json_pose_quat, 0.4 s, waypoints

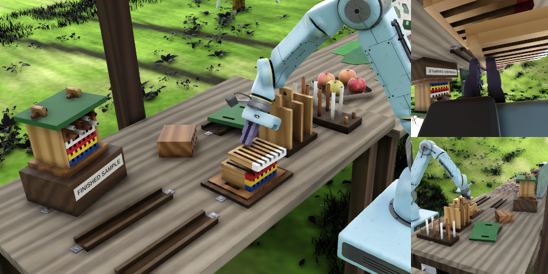R 480 210 128, 2 58 -81, -100 4 0, 9. Base. Camera -295 1087 771, 64 -60 -47, -71 -70 -8
{"arm": {"position": [0.480, 0.210, 0.128], "rotation": [0.219, -0.659, 0.687, 0.213], "gripper": 0.009}, "base": [0.000, 0.000, 0.000]}

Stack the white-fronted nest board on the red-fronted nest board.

{"arm": {"position": [0.480, 0.204, 0.122], "rotation": [0.213, -0.668, 0.680, 0.214], "gripper": 0.000}}
